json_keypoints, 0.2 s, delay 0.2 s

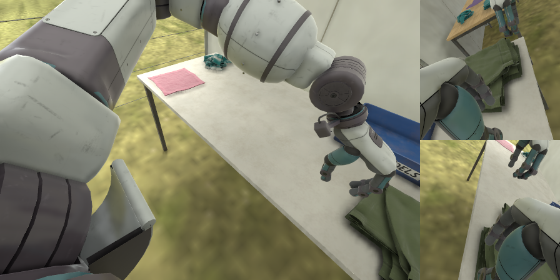R 529 -302 125, 1 0 -100, 26 97 0, 43, tips 21 27 153, 30 90 155, 6 90 154. L 596 30 165, 0 0 -100, -35 94 -1, 43, tips 21 -26 153, 30 -90 155, 6 -90 155. Base. Head 52 46. Camera 200 62 543, 43 55 -72, 78 -62 0
{"right": {"points": [527.7, -301.4, 245.0, 520.6, -332.2, 125.0, 536.7, -271.7, 124.9], "thumb": [21.1, 26.6, 153.1], "index": [29.9, 89.7, 154.5], "middle": [5.5, 89.6, 154.4]}, "left": {"points": [595.9, 30.6, 284.9, 585.5, 59.7, 164.7, 607.3, 0.5, 165.0], "thumb": [20.8, -26.3, 153.2], "index": [29.9, -89.6, 154.7], "middle": [5.8, -89.9, 154.7]}, "base": [0.0, 0.0, 0.000], "head": [0.900, 0.801]}

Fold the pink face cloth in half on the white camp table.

{"right": {"points": [527.9, -300.9, 245.0, 520.8, -332.0, 125.1, 537.0, -271.1, 124.9], "thumb": [21.3, 26.9, 153.1], "index": [29.8, 89.8, 154.5], "middle": [5.5, 89.5, 154.5]}, "left": {"points": [595.9, 31.3, 284.9, 585.4, 60.4, 164.7, 607.4, 1.0, 165.1], "thumb": [21.1, -26.7, 153.2], "index": [29.9, -89.7, 154.7], "middle": [5.8, -89.8, 154.8]}, "base": [-1.0, 12.7, 0.000]}
